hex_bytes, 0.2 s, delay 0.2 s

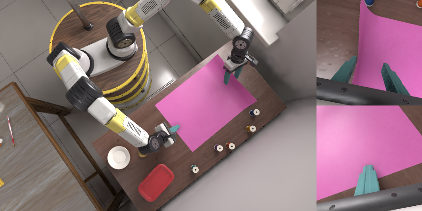R 95 1170 21, 53 79 32, 51 0 -86, 0. L 377 1106 272, 9 90 -43, -85 -16 -51, 60. Camera 1188, 0 99 12, 100 0 0

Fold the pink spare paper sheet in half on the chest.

800800800800800800FFF83686C7DE8C784F795D56
